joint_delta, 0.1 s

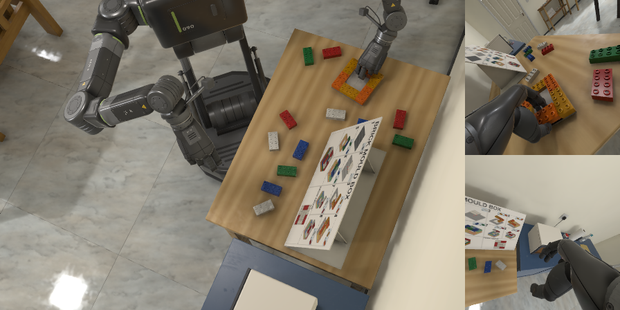R joints 95 28 -62 96 68 -96 46, 510 -80 447, 0 0 -100, 97 26 0, 54, tips 15 12 124, 23 81 125, 6 81 125, -10 40 66, -22 39 59. L joints 58 96 -112 92 -16 37 61, 223 486 28, 2 -6 -100, -59 80 -6, 25, tips 14 -24 124, 23 -64 125, 5 -64 124, -10 -43 56, -22 -42 51. Torso joints 357. Base. Camera 1061 42 1801, -36 -4 -93, 27 95 -15

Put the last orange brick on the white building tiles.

R505499502496503496498499t500500500i500500500m500500500r500500500l500500500 L510514507512471506530485t504464486i498518494m500515494r500500500l500500500 T495 B500500500
